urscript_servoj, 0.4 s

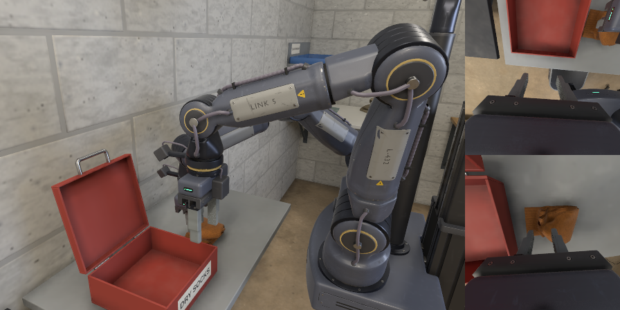R joints -46 72 1 51 -21 79 52, 466 186 873, 1 -15 -99, 5 -99 15, 36. L joints 0 -2 -14 106 -21 72 -9, 343 362 999, -1 0 -100, -1 -100 0, 58. Torso joints 455. Base. Camera 82 844 1355, 37 -86 -35, -91 -40 3
servoj([-0.8085, 1.2494, 0.0096, 0.8883, -0.3633, 1.3853, 0.8989]) # right
rq_move(172) # right
servoj([-0.0015, -0.0292, -0.2523, 1.8553, -0.3691, 1.2486, -0.1560]) # left
rq_move(120) # left
set_torso([0.455])
set_base([0.000, 0.000, 0.0000])

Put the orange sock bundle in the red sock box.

servoj([-0.7254, 0.9575, 0.0430, 1.2990, -0.3821, 1.2186, 0.9196]) # right
rq_move(142) # right
servoj([-0.1038, 0.0989, -0.1563, 1.9001, -0.4102, 1.1595, 0.1195]) # left
set_base([0.000, 0.000, 0.0002])
